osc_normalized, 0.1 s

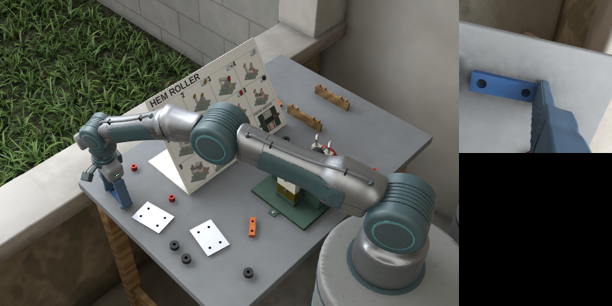R 746 332 12, 13 0 -99, 99 2 13, 75. Base. Camera -291 669 1189, 56 -42 -72, -62 -78 -3

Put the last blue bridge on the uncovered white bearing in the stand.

[0.000, 0.000, 0.000, -0.001, 0.007, 0.000, 0.17, 0.000, 0.000, 0.000]
